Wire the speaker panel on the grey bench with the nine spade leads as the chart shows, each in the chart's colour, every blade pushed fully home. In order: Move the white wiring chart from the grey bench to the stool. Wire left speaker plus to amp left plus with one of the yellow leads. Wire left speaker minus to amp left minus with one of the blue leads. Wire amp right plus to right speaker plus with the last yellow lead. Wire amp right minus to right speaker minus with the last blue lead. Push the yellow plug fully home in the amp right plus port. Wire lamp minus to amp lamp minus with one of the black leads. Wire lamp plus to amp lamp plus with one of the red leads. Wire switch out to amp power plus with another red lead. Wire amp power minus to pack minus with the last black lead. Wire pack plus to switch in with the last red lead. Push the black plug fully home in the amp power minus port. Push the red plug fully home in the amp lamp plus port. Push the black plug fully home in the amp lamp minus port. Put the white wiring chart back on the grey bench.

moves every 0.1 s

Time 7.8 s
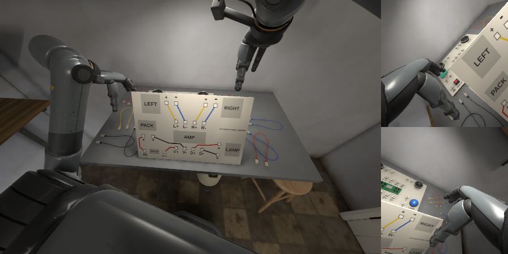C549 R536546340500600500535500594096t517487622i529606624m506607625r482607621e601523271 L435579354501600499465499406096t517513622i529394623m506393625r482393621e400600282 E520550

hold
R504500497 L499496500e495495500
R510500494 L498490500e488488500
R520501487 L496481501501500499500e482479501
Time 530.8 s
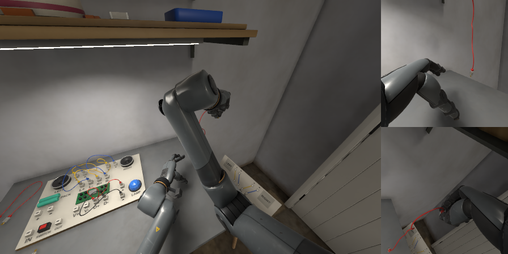C535 R524560355524593529549463579000t516542623i524558625m506549621r486543557e530601289 L491631346555568548521544413096t517513622i529395624m506393624r487460567e441628220 E500536

hold
hold
hold
hold
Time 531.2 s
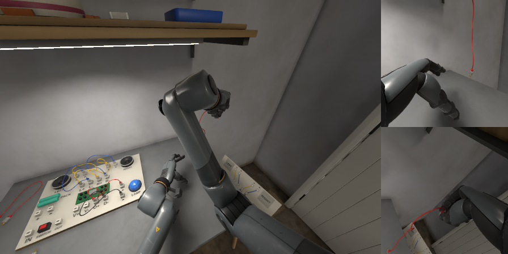C535 R524560355524593529549463579000t516542623i524558625m506549621r486543557e530601289 L491631346555568548521544413096t517513622i529395624m506393624r487460567e441628220 E500536

hold
hold
hold
hold
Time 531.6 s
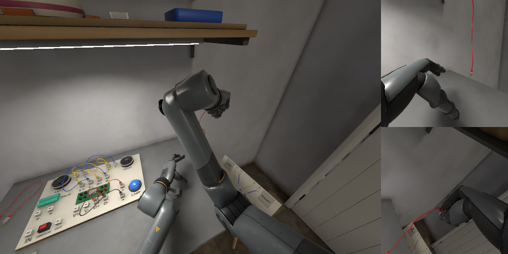C535 R524560355524593529549463579000t516542623i524558625m506549621r486543557e530601289 L491631346555568548521544413096t517513622i529395624m506393624r487460567e441628220 E500536

Rt506521491i498480491m500493496
hold
hold
hold
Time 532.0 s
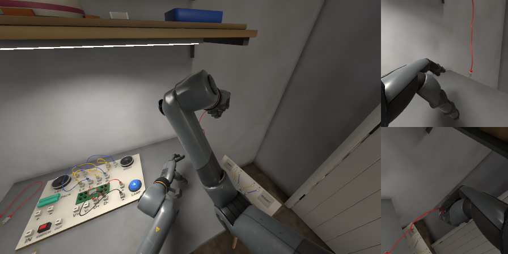C535 R524560355524593529549463579000t516542623i524557624m506548621r486543557e530601289 L491631346555568548521544413096t517513622i529395624m506393624r487460567e441628220 E500536

hold
hold
hold
hold
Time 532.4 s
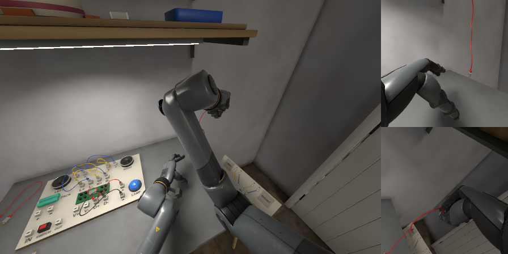C535 R524560355524593529549463579000t516542623i524557624m506548621r486543557e530601289 L491631346555568548521544413096t517513622i529395624m506393624r487460567e441628220 E500536

hold
hold
hold
hold
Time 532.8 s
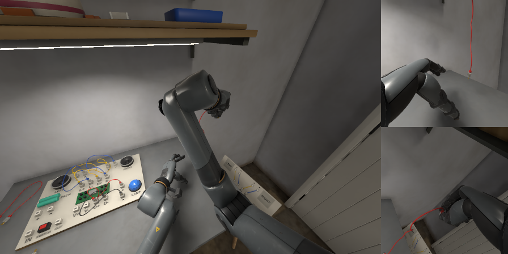C535 R524560355524593529549463579000t516542623i524557624m506548621r486543557e530601289 L491631346555568548521544413096t517513622i529395624m506393624r487460567e441628220 E500536

hold
hold
hold
hold
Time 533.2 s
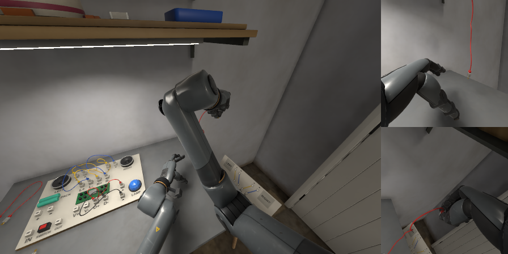C535 R524560355524593529549463579000t516542623i524557624m506548621r486543557e530601289 L491631346555568548521544413096t517513622i529395624m506393624r487460567e441628220 E500536

hold
hold
hold
hold
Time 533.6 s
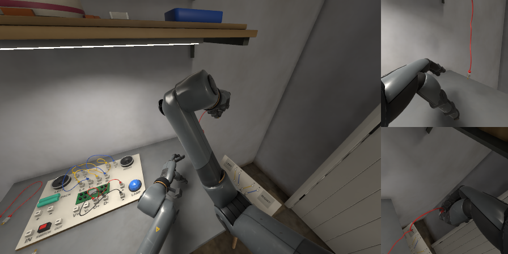C535 R524560355524593529549463579000t516542623i524557624m506548621r486543557e530601289 L491631346555568548521544413096t517513622i529395624m506393624r487460567e441628220 E500536

hold
hold
R500500500500498500500
R500500502500496500500e507501502
R501500503500492500500e514502504
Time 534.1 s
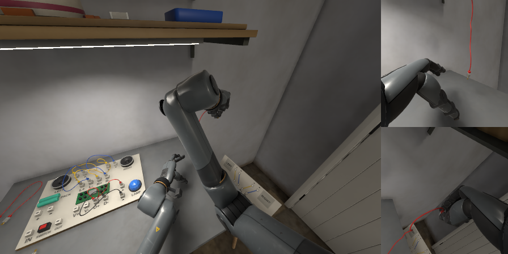C535 R524560355523593530546463580000t516542623i524557624m506548621r486543557e531601289 L491631346555568548521544413096t517513622i529395624m506393624r487460567e441628220 E500536

R501500505500488500500e517503505
R501500506500485500500e519504504
R501500506500484500500e521503504
R501499506500484500500e521503503
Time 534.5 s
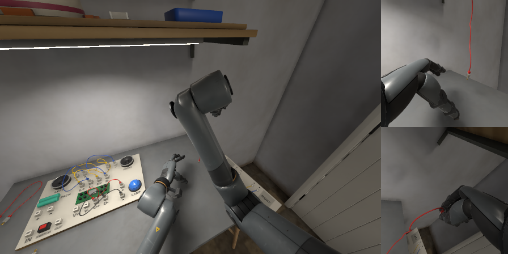C535 R524560358516593534529463588000t516542623i524557624m506548621r486543557e539602291 L491631346555568548521544413096t517513622i529395624m506393624r487460567e441628220 E500536

R501500505500486500500e514503501
R500500504500490500500
R500500502501494501500
R500499501501497501500
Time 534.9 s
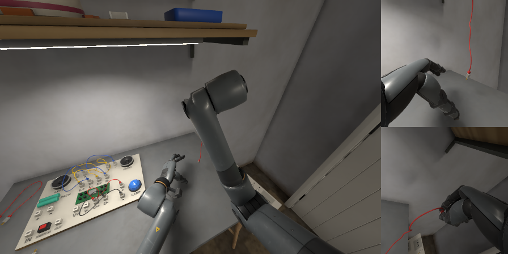C535 R524560360511593536515463592000t516542623i524557624m506548621r486543557e543603291 L491631346555568548521544413096t517513622i529395624m506393624r487460567e441628220 E500536

R500499500500499500500
R500500500
hold
hold
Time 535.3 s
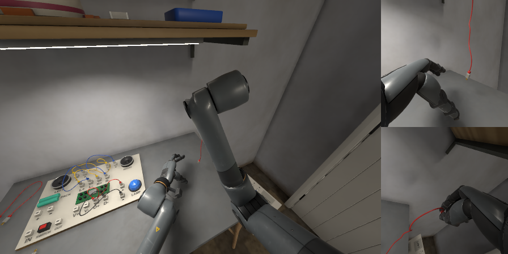C535 R524560360510593536514463592000t516542623i524557624m506548621r486543557e543603291 L491631346555568548521544413096t517513622i529395624m506393624r487460567e441628220 E500536

hold
hold
L502498502498502502500t500498501i500503501m500503500e489501510
L504496506497505504500t500492502i499508501m500509500
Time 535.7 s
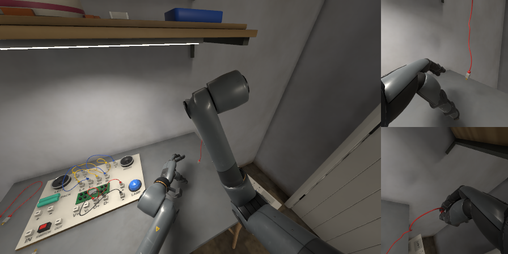C535 R524560360510593536514463592000t516542623i524557624m506548621r486543557e543603291 L492630347555569546519543412096t517513622i529396624m506393624r487460567e439628221 E500536

L506494511495509507500t500488501i499511500m500513500e466501538
L509493515493513511500t500487501i499509499m500513500
L512490520491516514500m500512500
L514489522490519515500i499506499m500512500
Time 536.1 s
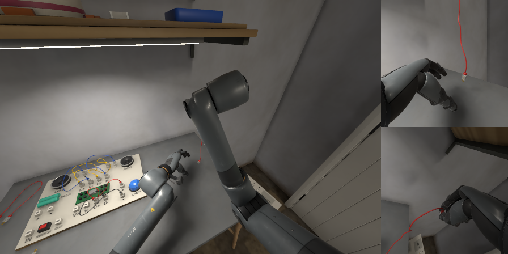C535 R524560360510593536514462592000t516542623i524557624m506548621r486543557e543603291 L496628352550581530497536407072t517498625i528409625m506409624r487460567e425626243 E500536

L515488522490520516500t500496498i499511500m500512500
L515488522490520516500t500491499i499513500m500512500
L515489518490518515500t500489500i499512500m500512500
L515492512491516513500t500488500i499512500m500507500
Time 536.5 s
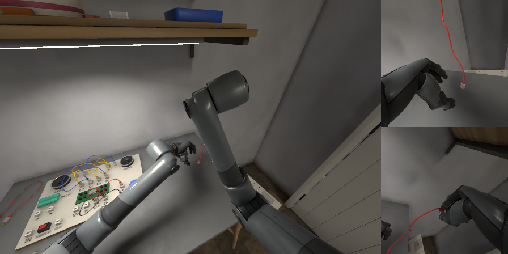C535 R524560360510593536514462592000t516542623i524557624m506548621r486543557e543603291 L501625360534594504463517409049t517489623i526423625m506425624r487460567e418615272 E500536

L516495503494512510500t500489500i500505500m500505500
L514498495496508507500t500490500i500504500m500503500
L512500489498504503500t500499500i500502500m500503500r500500499
L510502486t500501500m500501500r500499500
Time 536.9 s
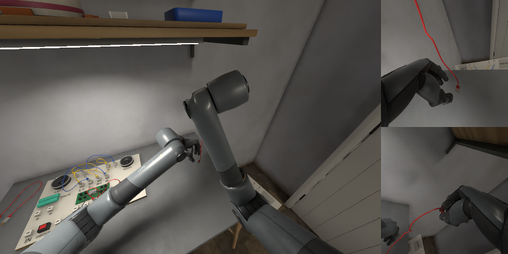C535 R524560360510593536514463592000t516542623i524557624m506548621r486543557e543603291 L507624358523597494450506414032t517478624i526430625m506430624r487460567e421609281 E500536

L507502488t499500500
L504501493500500500500t500495500i500502500m500501500r500500499
L502501496t500498500i500500499m500500501r500501500
L501501499t500498500i500501500m500501500
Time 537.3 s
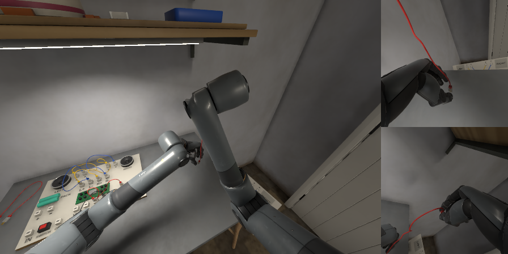C535 R524560360510593536514463592000t516542623i524557624m506548621r486543557e543603291 L509624355523597494450506414029t517477624i525432624m506431625r487460566e422611280 E500536

Lt500499500i500499500m500499500r500500501
hold
hold
L500500498
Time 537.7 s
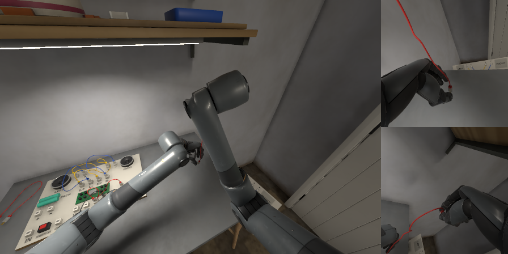C535 R524560360510593536514463592000t516542623i524557624m506548621r486543557e543603291 L509625355523597494450506414030t517476624i526431624m506430625r487460567e422611280 E500536

L500501496m500501500
L500502495
L500501496
hold
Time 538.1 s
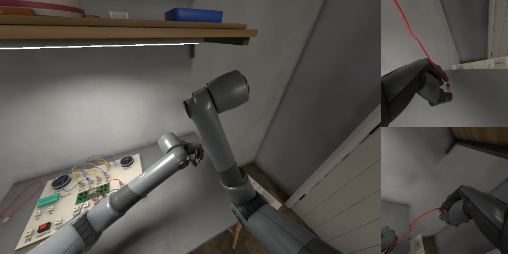C535 R524560360510593536514463592000t516542623i524557624m506548621r486543557e543603291 L509625353523597494450506414029t517476624i526431624m506431625r487460567e421611279 E500536

L500500499
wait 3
Lt500495500i500504500m500505500
L500500501
Lt500495500i500504500m500505500
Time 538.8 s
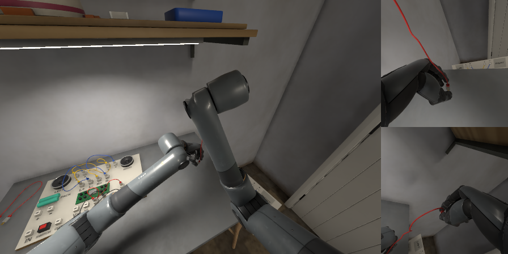C535 R524560360510593536514463592000t516542623i524557624m506548621r486543557e543603291 L509625353523597494450506414021t517472624i525434624m506435625r487460567e421611279 E500536

Lt500496500i500504500m500505500
Lt500496500i500504500m500505500
Lt500496500i500504500m500505500
Lt500496500i500505500m500505500
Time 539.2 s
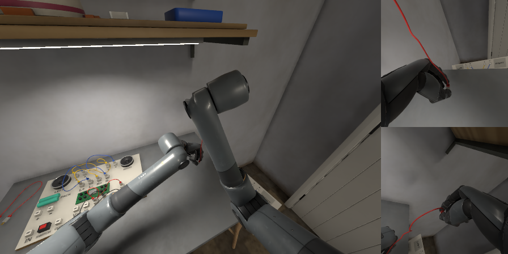C535 R524560360510593536514463592000t516542623i524557624m506548621r486543557e543603291 L509625353523597494450506414011t517467624i525439625m506441625r487460567e421611279 E500536

Lt500496500i500505500m500505500
Lt500495500i500505500m500506500
Lt500495500i500505500m500505500
Lt500497500
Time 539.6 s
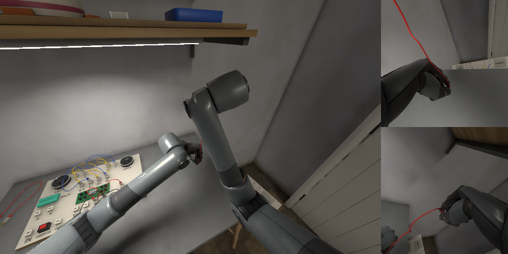C535 R524560360510593536514463592000t516542623i524557624m506548621r486543557e543603291 L509625353523597494450506414002t517464624i524443625m506447625r487460567e421611279 E500536

Lt501490497i500505498m500504498r500500498
Lt502480492i499510496m500508495r500500497
Lt504473487i499514494m500511493r500500497
Lt504476488i499515493m500508494r500500497
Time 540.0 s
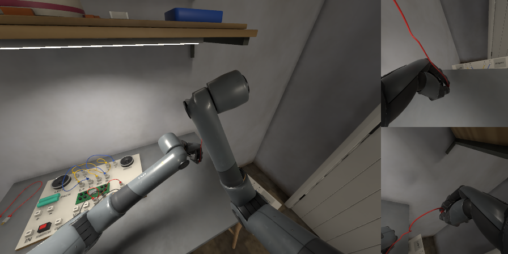C535 R524560360510593536514463592000t516542623i524557624m506548621r486543557e543603291 L509625353523597494450506414000t516459622i524443625m506453622r487460564e421611279 E500536

Lt504476489i499517493m500509495r500500497
Lt504477490i499518493m500508496r500500497
L499499500r500500497
R500505499501499500500e507506496 L496495501499498500500r500500497
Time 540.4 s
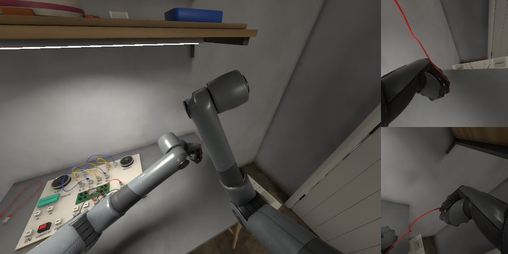C535 R524560360510593537514462592000t516542623i524557624m506548621r486543557e543603291 L509625353523597494450506413000t516459623i524443625m506454622r487460560e421611279 E500536

R500513498503497501500e515512490 L491490504498496499500
R500523497505495501500e528521482 L485482508496493498500t505475489i499518492m500508495r500499498
R499532495507494502500e541525475 L478475510494490497500
R498542494507493502500e550526467 L472467513493487496500t504474488i499517493r500499498
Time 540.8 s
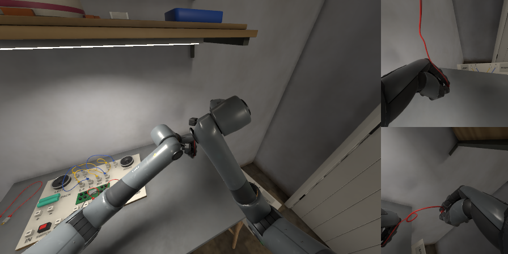C535 R523571358506589545508455589000t516542623i524557624m506548621r486543557e554611284 L501616357527596490462501408000t516459623i524444625m506454622r487459558e420610280 E500536

R498547493506493502500e540526458 L468463515492485496500
R498544493504495501500e520524456 L466461516492484496500
R498537495502497501500 L466463516492485496500r500499499
R498527497 L468466514493487496500
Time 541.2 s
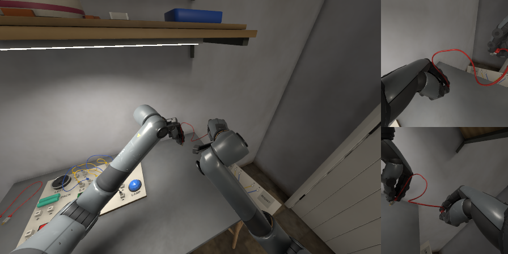C535 R522589356502587550502450587000t516542623i524557624m506548621r486543557e566621267 L487600364536592486483492402000t516459623i524443625m506454622r487458556e418605285 E500536

R499517498 L474472512494489497500r500499500
R500508499 L482479509496491498500
L489486506497494499500
R500500500 L494494502
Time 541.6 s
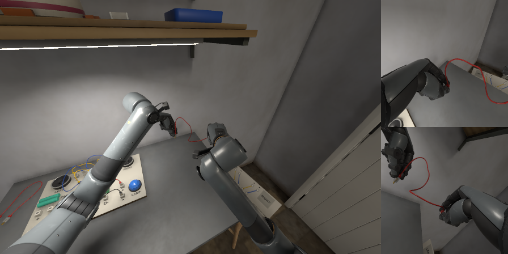C535 R522592356502587550502450587000t516542623i524557624m506548621r486543557e567622263 L480592367540590485494486401000t516459623i524443625m506454622r486457556e418600289 E500536

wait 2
L500500500
hold
B500500505
B500500515
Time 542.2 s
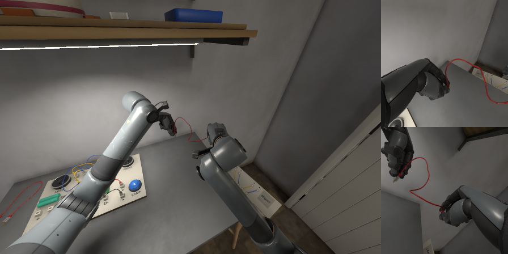C535 R522592356502587549502451587000t516542623i524557624m506548621r486543557e567622263 L480592367540590485494486401000t516459623i524443625m506454622r486457556e418600289 E500536

B500500527
R498500500 L498500500 B500500538
L498500500500499499500 B500500547
L498500499 B500500556
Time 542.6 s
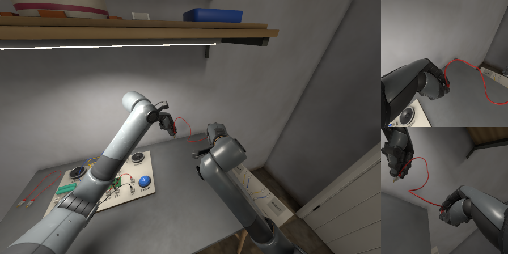C535 R522592356501587549502451587000t516542623i524557624m506548621r486543557e566622264 L480592367540590485494486401000t516459623i524443625m506454622r486457556e416600288 E500536

R499499499 B500500563
R499499499 B500500569
B500500574
R499500500 L499499500 B500500578
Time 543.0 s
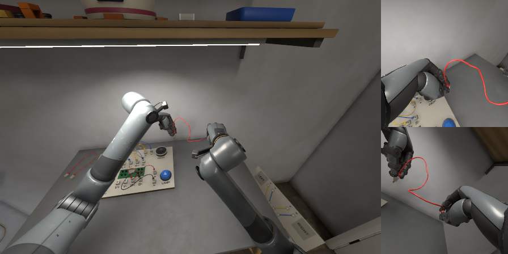C535 R522592356502587549502451587000t516542623i524557624m506548621r486543557e565622265 L479592367541590486495486401000t516459623i524443625m506454622r486457556e415600287 E500536

R499500500501499500500 B500500580
B500500582
R500500499500500500500 B500500581
B500500577
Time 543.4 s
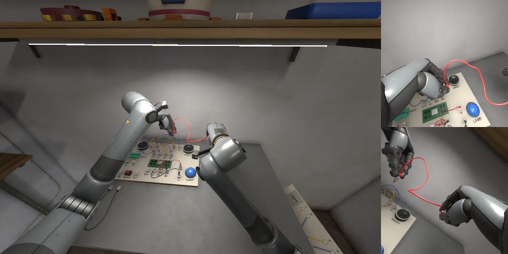C535 R522592356501587550502450587000t516542623i524557624m506548621r486543557e567622263 L479592367541590485495486401000t516459623i524443625m506454622r486457556e418600289 E500536

B500500573
B500500568
B500500563
B500500554
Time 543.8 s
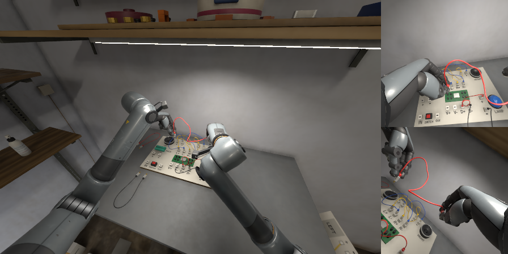C535 R522592356501587550502450587000t516542623i524557624m506548621r486543557e567622263 L479592367541590486495486401000t516459623i524443625m506454622r486457556e418600289 E500536

R501499500 L501500500 B500500545
B500500535
R502500500 L502500500 B500500525
R502500499 B500500513
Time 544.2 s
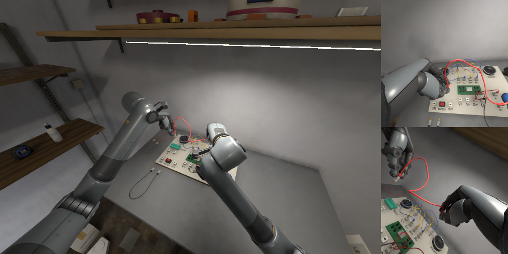C535 R522592356501587550502450587000t516542623i524557624m506548621r486543557e567622263 L480592367541590486495486401000t516459623i524443625m506454622r486457556e418600289 E500536

R502500499 L502500500
hold
hold
hold
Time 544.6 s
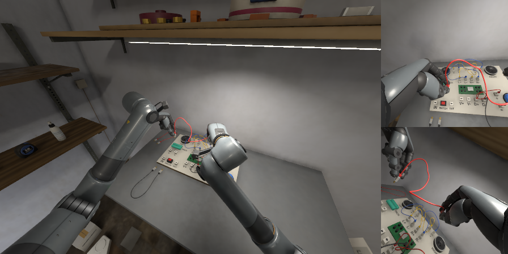C535 R522592356501587550502450587000t516542623i524557624m506548621r486543557e567622263 L480592367541590486495486401000t516459623i524443625m506454622r486457556e418600289 E500536

R500500500
hold
hold
R500507500 L500507500
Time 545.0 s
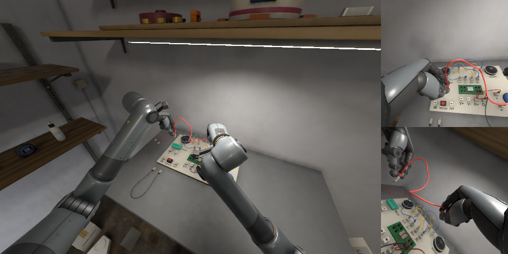C535 R522592356501587550502450587000t516542623i524557624m506548621r486543557e567622263 L480592367541590486495487401000t516459623i524443625m506454622r486457556e418600289 E500536

R499516499 L499516499
R498527499 L499529498
R497536499 L498541498
R497542499 L497551498501499500500
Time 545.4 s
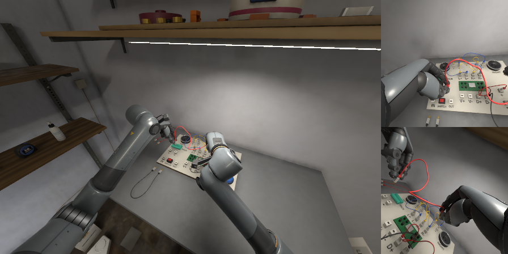C535 R521605356501587550502450587000t516542623i524557624m506548621r486543557e569624255 L479606367541590486495486401000t516459623i524443625m506454622r486457556e417605284 E500536

R498542499 L497556498
R499536499 L498553498
R500527500 L499547498
R500518500 L499537498
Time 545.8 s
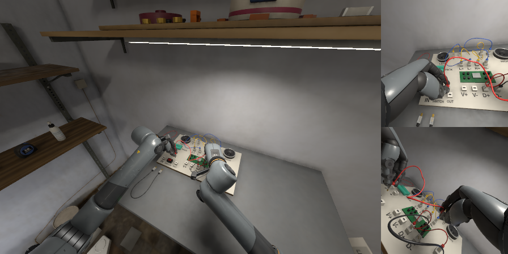C535 R521619355501587550502450587000t516542623i524557624m506548621r486543557e571626247 L478628366541590486495487401000t516459623i524443625m506454622r486457556e416612274 E500536

R500511500e505499496 L499527499
R500505500e505499499 L500517500
L500511500
L500505500
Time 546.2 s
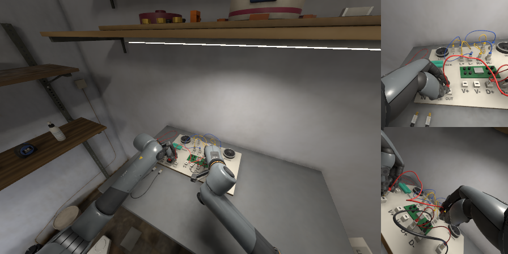C535 R521621355501587550502450587000t516542623i524557624m506548621r486543557e572626246 L478635366541590486495487401000t516459623i524443625m506454622r486457556e416614271 E500536

hold
hold
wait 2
L500500499500497499500
L500501499500495498500
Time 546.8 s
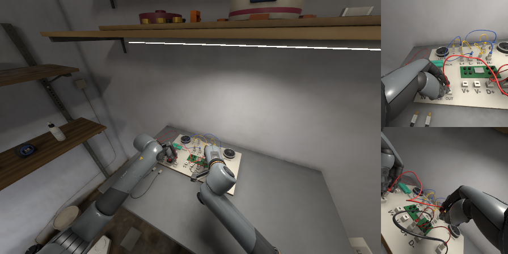C535 R521621355501587550502450587000t516542623i524557624m506548621r486543557e572626246 L478635366542590487497487401000t516459623i524443625m506454622r486457556e416615270 E500536

L500502498501492496500
L500502498502490495500
L500502498501492496500
L500502499500495497500
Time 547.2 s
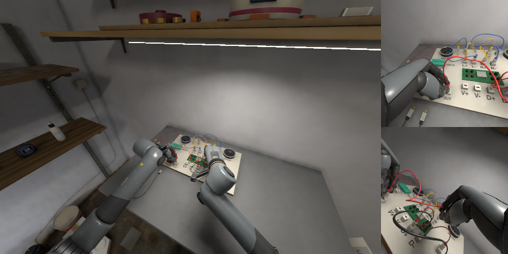C535 R521621355501587550502450587000t516542623i524557624m506548621r486543557e572626246 L478636366548587494508488401000t516459623i524443625m506454622r486457556e418618266 E500536

L500502500
L500503500
Rt505521491i498480490
L500502500
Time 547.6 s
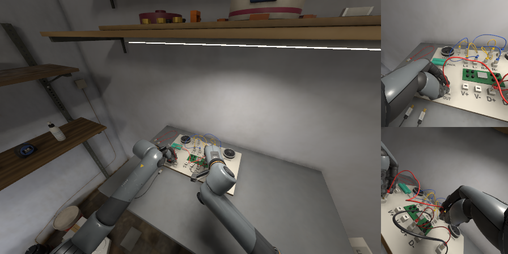C535 R521621355501587550502450587000t516541623i524557624m506548621r486543557e572626246 L478637366550587495510488401000t516459623i524443625m506454622r486457556e418618265 E500536

hold
hold
hold
hold
hold
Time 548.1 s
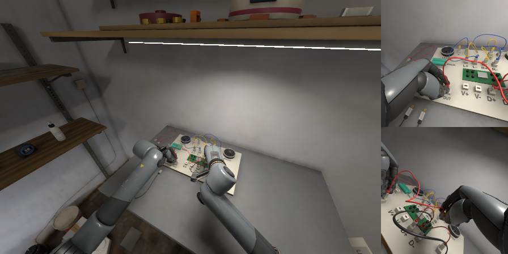C535 R521621355501587550502450587000t516541623i524557624m506548621r486543557e572626246 L478637366550587495510488401000t516459623i524443625m506454622r486457556e418618265 E500536

L500502500
L500504500
L500506499
L500508499
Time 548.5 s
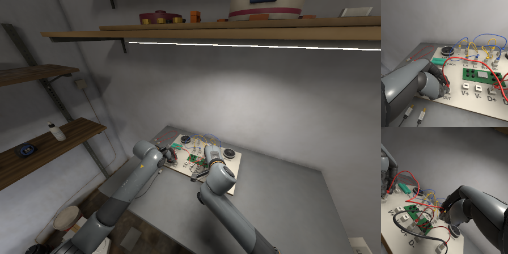C535 R521621355501587550502450587000t516541623i524557624m506548621r486543557e572626246 L478637366550587495510489401000t516459623i524443625m506454622r486457556e418619265 E500536

L501509500
L501510500
L500511500
L500510499
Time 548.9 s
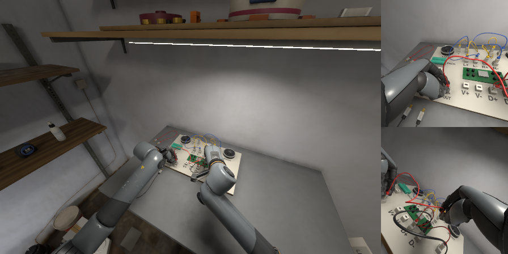C535 R521621355501587550502450587000t516541623i524557624m506548621r486543557e572626246 L478639366550586496510489401000t516459623i524443625m506454622r486457556e419619265 E500536

L500512499
L500514500499499501500
L500516500
L500501501499500500500
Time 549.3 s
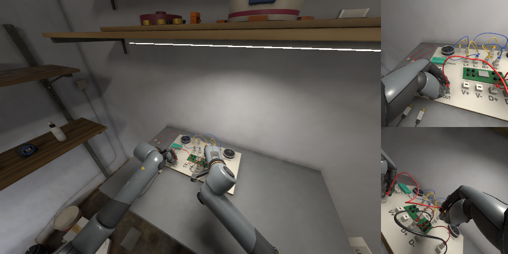C535 R521621356501586550502450586000t516541623i524557624m506548621r486543557e572626247 L478639367550586497511490401000t516458622i524443625m506454622r486457556e419619265 E500536

hold
hold
hold
hold
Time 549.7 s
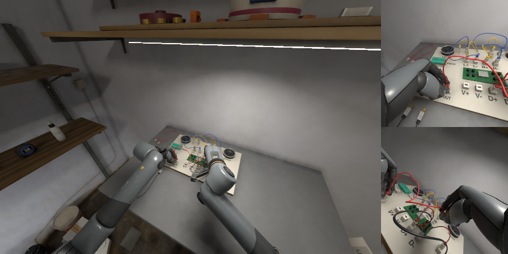C535 R521621355501587550502450587000t516541623i524557624m506548621r486543557e572626246 L478639366550586496510489401000t516459623i524443625m506454622r486457556e419619264 E500536

hold
hold
L500501501
hold
hold
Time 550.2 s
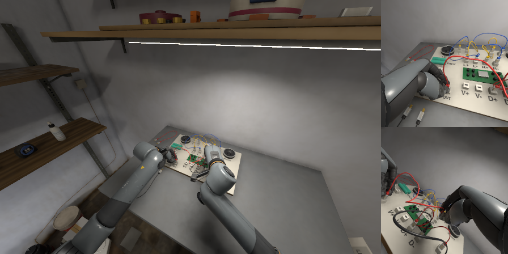C535 R521621355501587550502450587000t516541623i524557624m506548621r486543557e572626246 L478639366550586496510489401000t516459623i524443625m506454622r486457556e419619264 E500536

hold
L500501500t503484494i499511496m500505497
Lt500497499i500502499m500501499
L500502499499500501500t500501500i500499500m500499500
Lt500501500i500499500m500499500
